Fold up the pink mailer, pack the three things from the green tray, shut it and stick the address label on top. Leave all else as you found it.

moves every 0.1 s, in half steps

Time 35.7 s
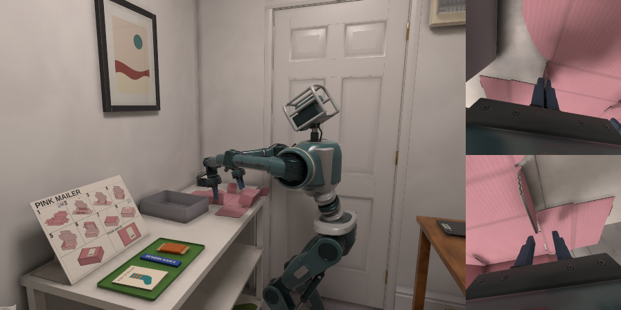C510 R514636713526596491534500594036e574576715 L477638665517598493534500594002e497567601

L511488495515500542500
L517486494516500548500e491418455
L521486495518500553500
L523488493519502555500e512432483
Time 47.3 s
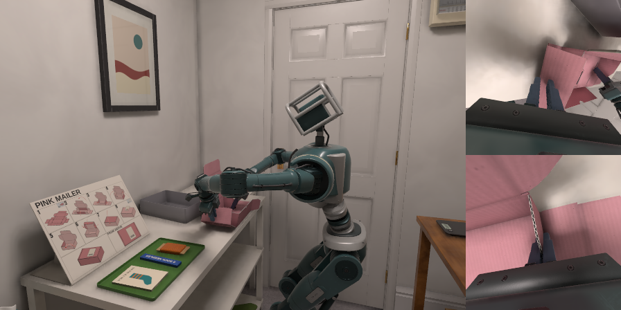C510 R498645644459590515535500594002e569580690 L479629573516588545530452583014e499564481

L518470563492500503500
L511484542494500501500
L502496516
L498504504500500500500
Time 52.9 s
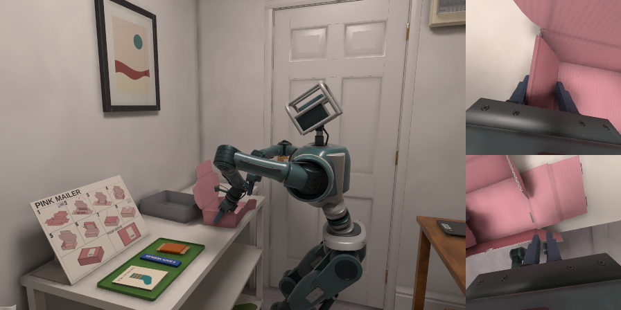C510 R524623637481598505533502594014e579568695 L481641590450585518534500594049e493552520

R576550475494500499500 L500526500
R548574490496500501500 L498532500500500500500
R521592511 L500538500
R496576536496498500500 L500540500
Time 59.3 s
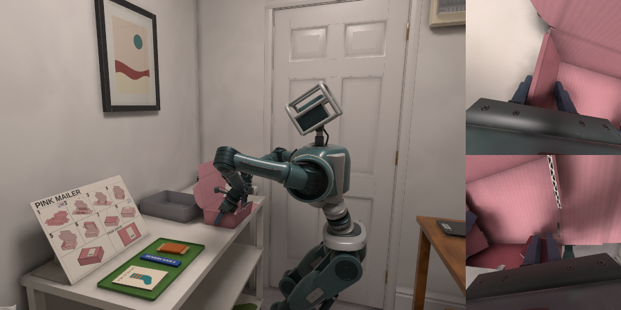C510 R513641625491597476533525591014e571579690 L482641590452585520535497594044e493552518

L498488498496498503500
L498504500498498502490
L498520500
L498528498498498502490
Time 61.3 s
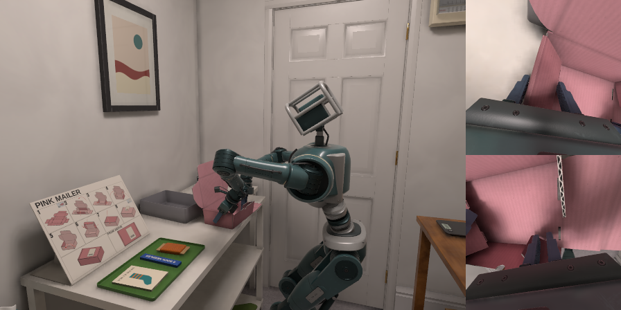C510 R513640625491597476533525591014e571578690 L482640593451581532541489591055e492555515

L505544507
hold
hold
hold
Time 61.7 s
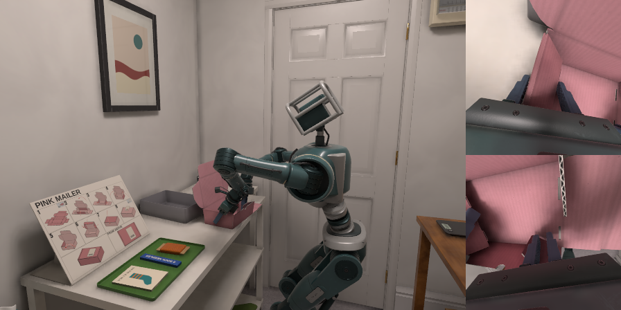C510 R513641625491597476533525591014e571579690 L482641593451582529541492591055e493554517

hold
L501536506
hold
hold
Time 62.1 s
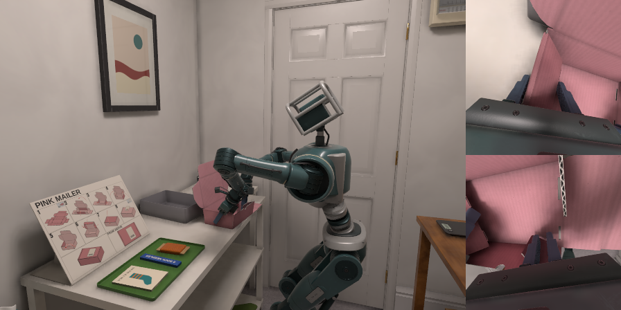C510 R513641625491597476533525591014e571579690 L482641593452583529541492591055e493554517

L500534498502496500490
L499532490494492499490
L498528486492488501490
L498526486492488501490
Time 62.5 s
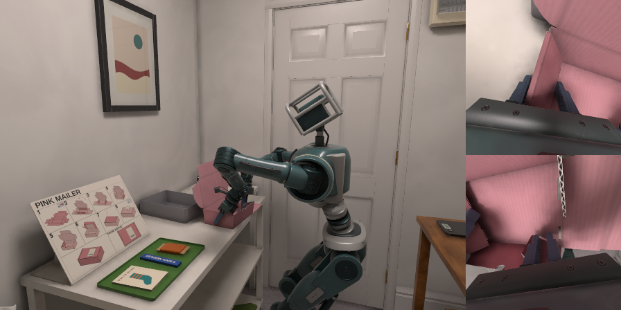C510 R513641625491597476533525591014e571579690 L482642592452585523538496592049e493553519

L496522485492490503490
L496514485496492503490
L496504485496492503490
L493492489495494505490
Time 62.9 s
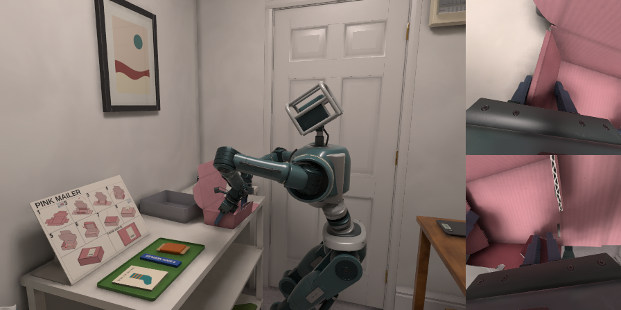C510 R513641625491597476533525591014e571579690 L482642590453586521536497593045e493553519

L493486495497496506490
L494488497497496506490
L498504498497496506490
L500520500498498504490
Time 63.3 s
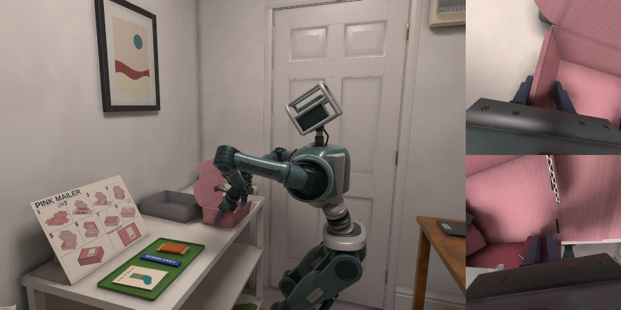C510 R513641625491597476533525591014e571579690 L481640590451585520535498594041e493552518

L498528498
L496528498
L497534496
L499540496
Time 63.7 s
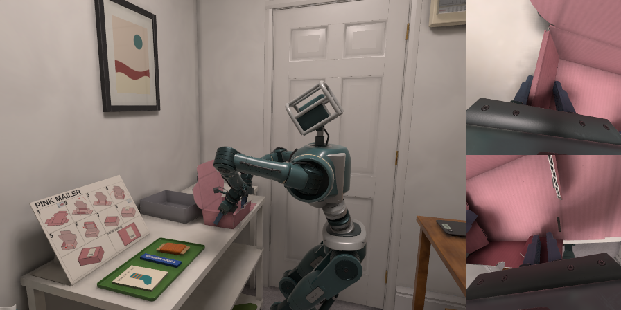C510 R513641625491597476533525591014e571578690 L482642590453586519536499593040e493553519

hold
L499540496499496506490
hold
hold
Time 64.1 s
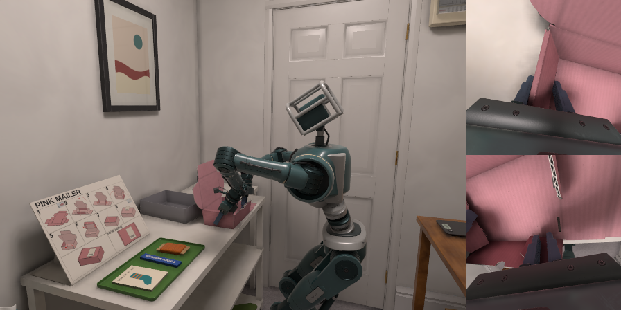C510 R513641625491597476533526591014e571579690 L482643590452586518535500594039e493553520

hold
L498538498
hold
hold
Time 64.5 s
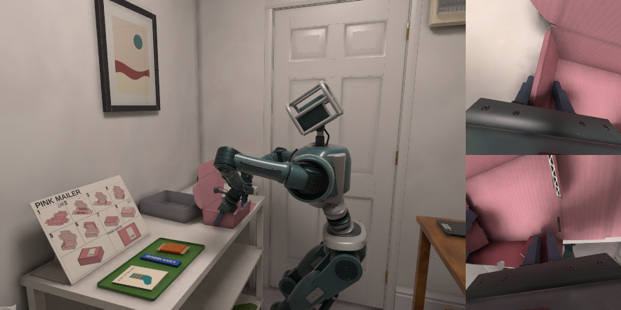C510 R513641625491597476533525591014e571579690 L481643590452586518535500594038e493553520

L500524500502498502540
L500512500502500500540
L500502502501500504540
L496494500501498506540
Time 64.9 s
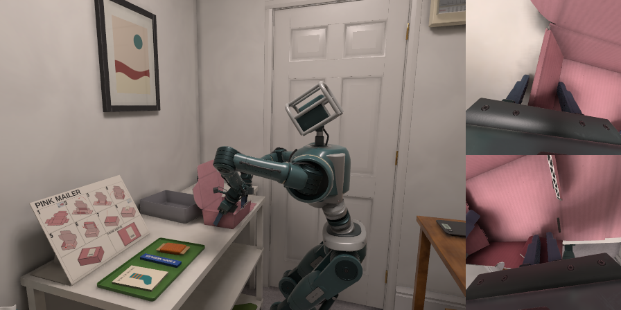C510 R513641625491597476533525591014e571579690 L482642590454587518536500593060e493553519

L490488497503502504540
L485486492505504507540
L485486490507504507500
L487492492506504503500
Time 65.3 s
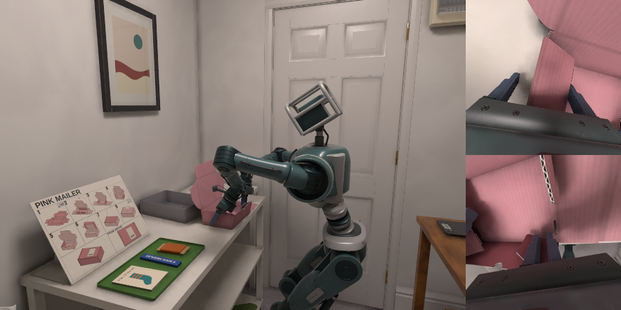C510 R513641625491597476533526591014e571579690 L479640589451585522538498592096e493551515

L492512497506504501500
L498530504506504501500
L501540504504502500500e491546495
L500546498e490548497
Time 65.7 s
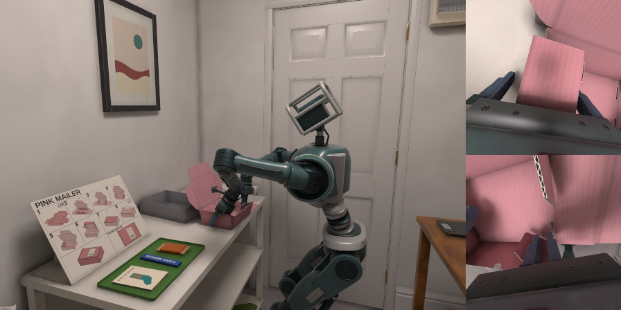C510 R513640626491597476533526591014e571579691 L479641590452584528540493591109e492555512

L499548494e493538507
L497548494e495532511
Le495532505
L495544491
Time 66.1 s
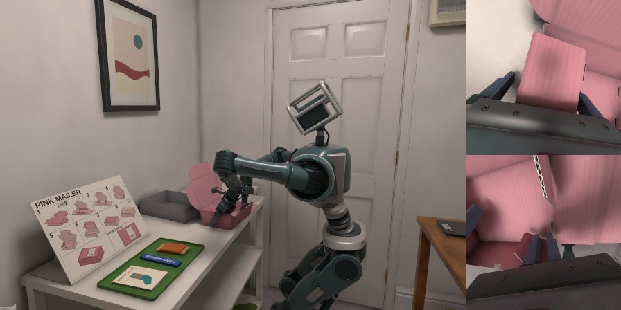C510 R513641625491597476533526591014e571579690 L480642591454585526540494591109e492556514

L493542491
hold
hold
R483466506502504498540
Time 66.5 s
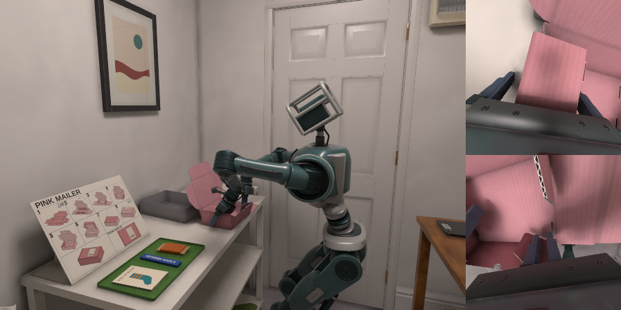C510 R513640626491597476533525591014e571579690 L480642591454585525540495591109e492556514

R469432510505512495540
R469422506513534490540
R475432505520558484540
R479454509516574484540e468456478
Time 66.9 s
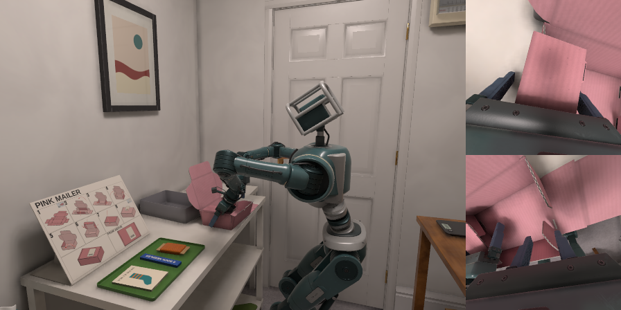C510 R507624627494599489562513577049e564570687 L480642591454585525540495591109e492556514

R482480516510584487540
R487494523505590491540
R487498523503590492538
R487502523503590492500
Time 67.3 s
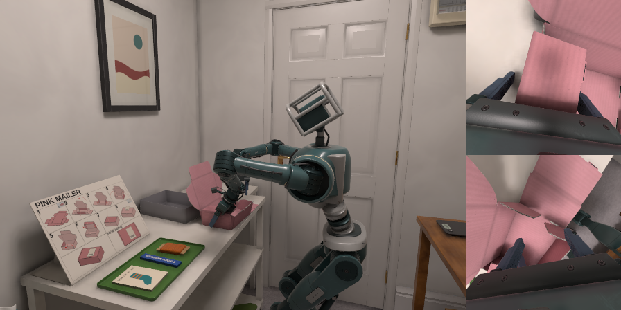C510 R505622632496600496597505522085e562566685 L480642591454585525540495591109e492556514

R489504521503588492500
R489502521505582495500
R492502517503572494500e498488498
R493502511500550496500e498488498
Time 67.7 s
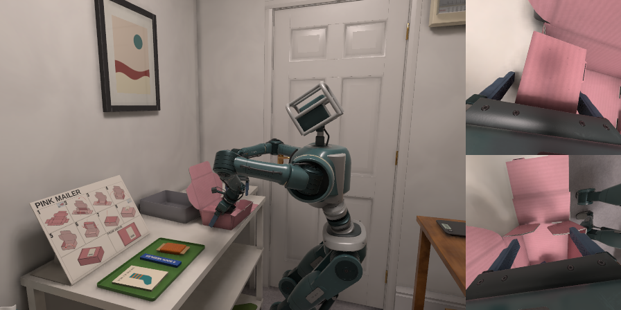C510 R504622636499600499594500465101e561565684 L480642591454585525540495591109e492556514

R493502505500526498500e500496500
R496502501502510498500
hold
R496502500500500500500
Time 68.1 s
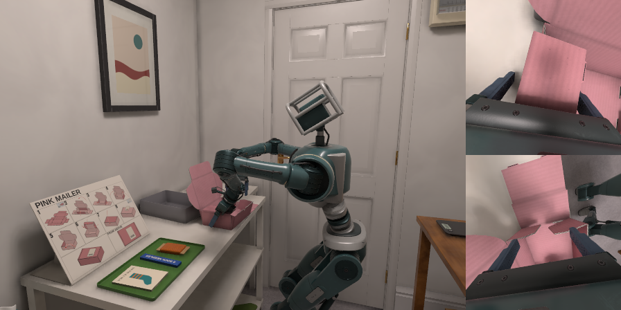C510 R504622636500600500591500458101e561564684 L480642591454585525540495591109e492556514

hold
hold
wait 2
R494502499
hold
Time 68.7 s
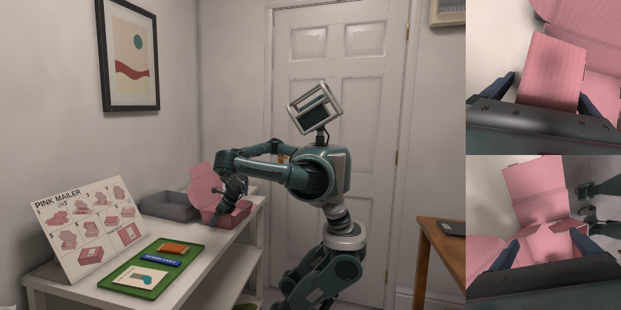C510 R504622636499600500591500458101e561564684 L480642591454585525540495591109e492556514

hold
hold
R495514493
R496524487
R495526489
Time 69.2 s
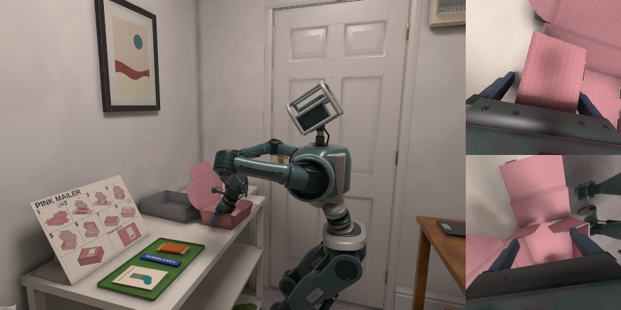C510 R503624635499600500591500458101e560565684 L480642591454585525540495591109e492556514

R496524498
R496520501
R496514501
R496512500
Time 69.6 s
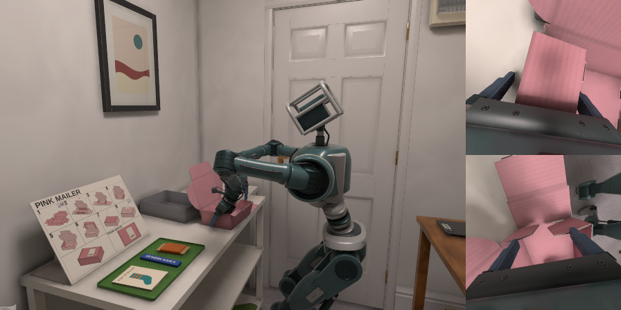C510 R503627634499600500591500458101e559566683 L480642591454585525540495591109e492556514

hold
hold
hold
R498518502500498498460 L495528495
R500522504500498498460 L495518495
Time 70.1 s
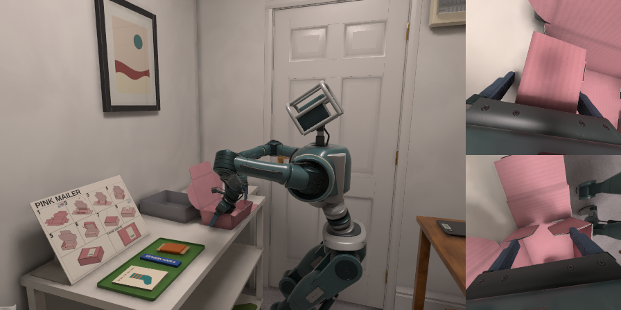C510 R503627634499600500591501458099e559567683 L480642590454585524540496591109e492555514

R501526504500500498460 L495512495
R502526502498500498469 L498508502
R502524502 L500506504
hold
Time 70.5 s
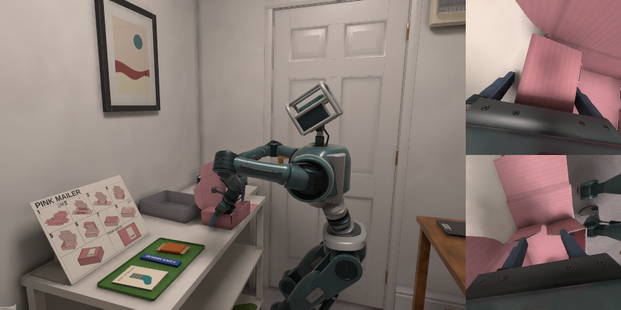C510 R503629634498600500591501459061e560568684 L479641590453584526540495591109e492556513

R502516502 L500508502
hold
hold
hold
hold
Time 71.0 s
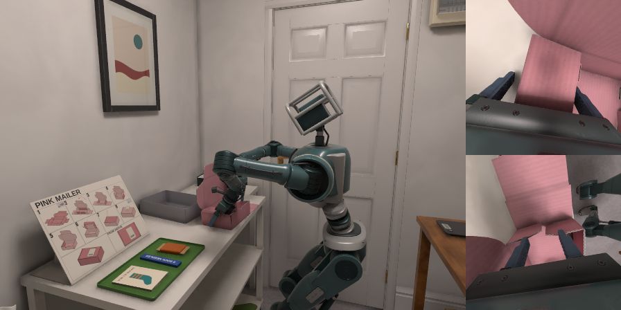C510 R503629634499600500591501459058e560568684 L479641590452584526541495591109e492556512

L492498481
L483486462
L477470455
L479458455498500498500
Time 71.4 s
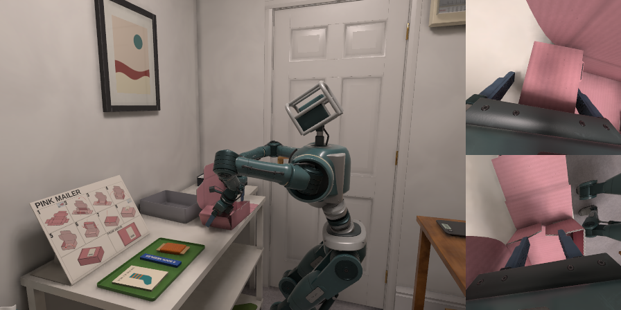C510 R503629634499600500591501459058e560568684 L476637583452583527540494591109e494553504

R502514502 L483450460494502485500e519474442
L488444468490502469500e519480448
L495440477485504456500e510496467
L502438484482506449500e503498490
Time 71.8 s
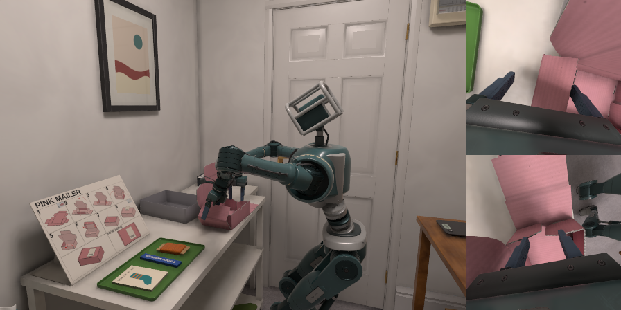C510 R503629634499600500591501459058e560568684 L473625576470593521541493591109e497549493

L506444487484506450500e499494510
L505450491485506456500
L503466494490504470500
L502482498494502483500
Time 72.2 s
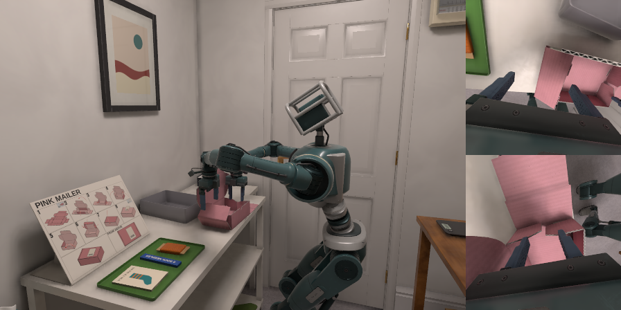C510 R503629634499600500591501459058e560568684 L474614573501599511542490590109e497548496

hold
L500500500
L500502500500500500500
L498502500
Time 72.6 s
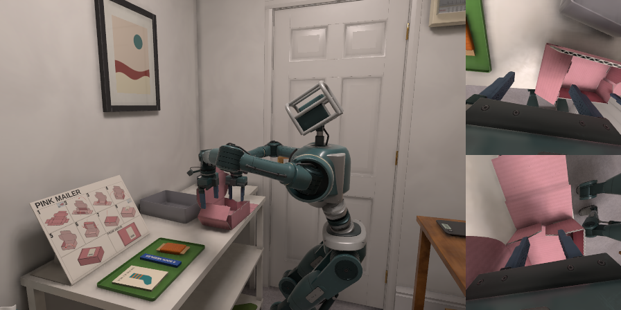C510 R503629634499600500591501459058e560568684 L474613573504599510542490590109e496548497

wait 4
L498504502
hold
hold
L498502502
hold
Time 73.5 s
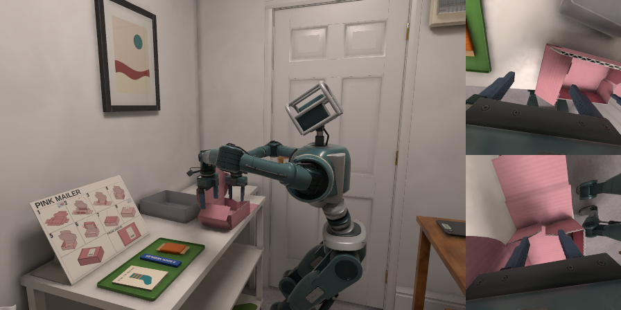C510 R503629634499600500591501459058e560568684 L474613573504599510542490590109e496548497

L498502500500500498460
L497508496506500497460
L495514489513500494460
L496518485517500492460
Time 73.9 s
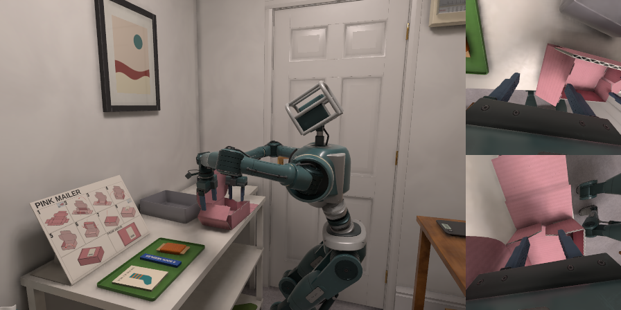C510 R503629634499600500591501459058e560568684 L474615571507598516541482589086e497550494

L496518487517500492463
L496518487517502492500
L493522489517502492500
L497542494524500489500
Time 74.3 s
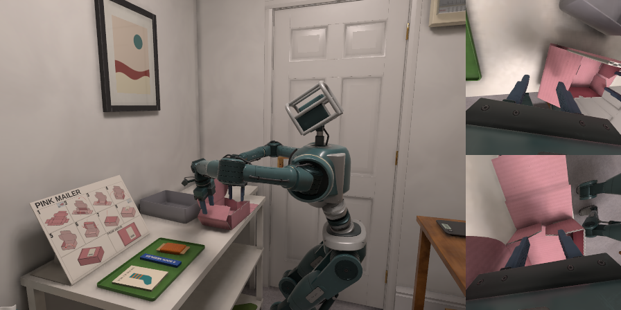C510 R503629634499600500591501459058e560568684 L473619569514594530541467585054e498556486

L500560502532498486500
L506550515528500487500
L511526528521500491500e498522500
L513510538517500492500e498514504
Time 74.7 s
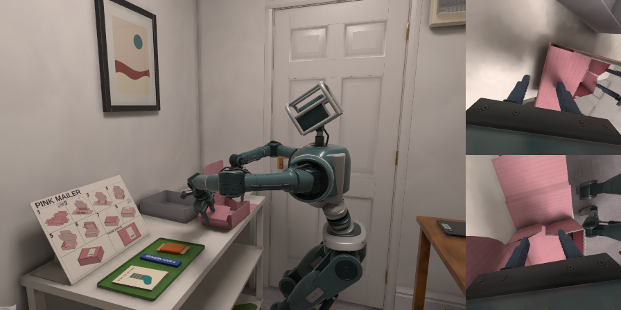C510 R503629634499600500591501459058e560568684 L475628573522585547536448577054e498566482

L514508536515500494500e495520507
L511514526515500492500e498526502
L508518517515500494500e500524498
L511508524504500499500e495506511
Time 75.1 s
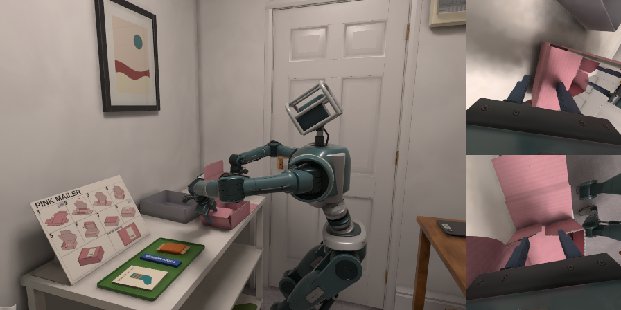C510 R503629634499600500591501459058e560568684 L477630578526579556533438571054e498570483

L517494540494500503500e486486533
L518492547487500506500e485472540
L517498540483500510500
L513502528477498521500
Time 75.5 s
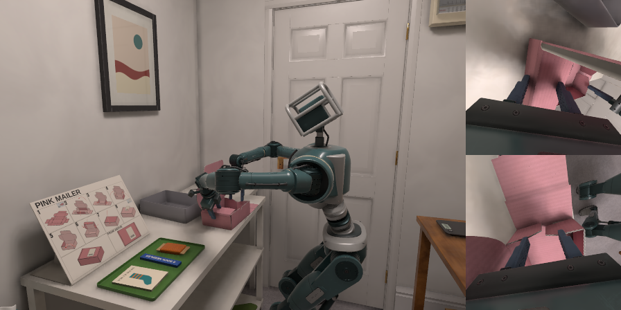C510 R503629634499600500591501459058e560568684 L481629587520586547537449577054e495566491

L506506517471496537500
L501516510474494551500
L495524507479492560500
L490530503491492559500
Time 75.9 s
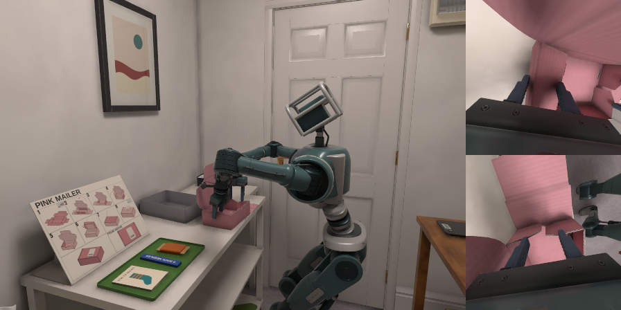C510 R503629634499600500591501459058e560568684 L482633588481593531547481586054e494552501

L484534500502492553500
L480536500509496541500
L480536500510498531500
L488536501508500517500
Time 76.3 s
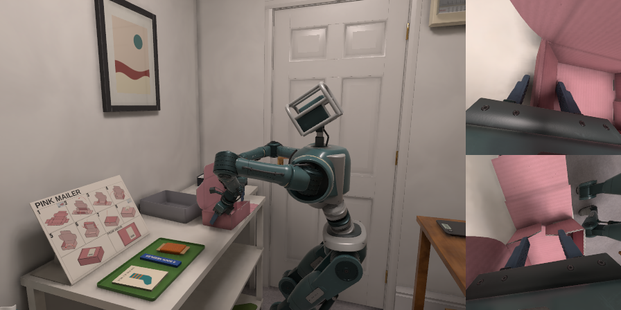C510 R503629634499600500591500459058e560568684 L479641588456582536549488586054e493555505

L496536503
L499540506
L499546506
hold
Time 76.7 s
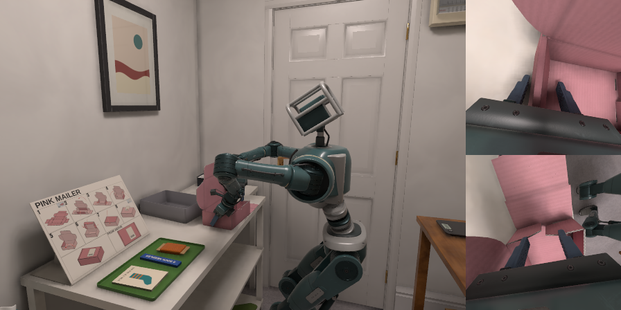C510 R504629634499600500591501458058e560568684 L479642589456582536550488586054e493557506

hold
hold
L494536501
hold
hold
